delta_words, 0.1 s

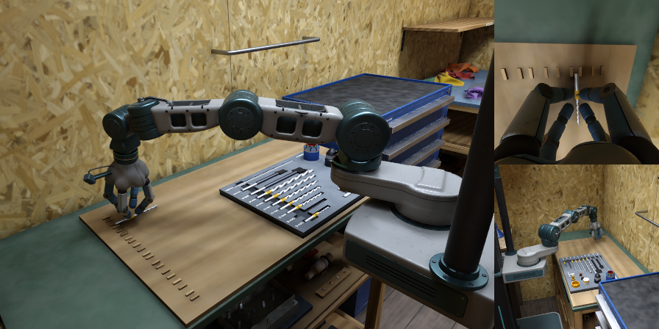R -337 516 859, -14 98 12, 4 -12 99, 22, tips 0 -21 158, 21 0 157, 0 20 157, -21 0 158. Base. Camera 567, -1 42 91, 100 3 0

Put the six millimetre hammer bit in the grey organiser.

R left 6 down 11 near 1 tipnear 1 ccw 2t500500500i499500500m500499500r500500501 B500500500
